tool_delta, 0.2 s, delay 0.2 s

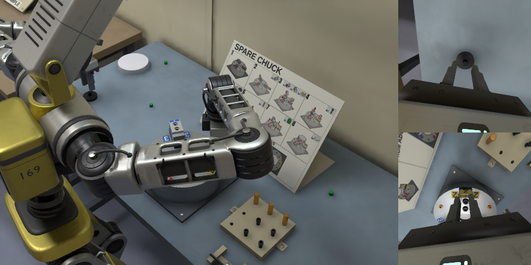R 47 890 901, 0 100 0, -3 0 -100, 19. L -402 974 1313, -1 100 0, 70 0 -72, 34. Base. Camera 1032, 0 68 74, 100 1 0

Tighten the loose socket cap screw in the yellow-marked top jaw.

R498496500500501410481 B500500500
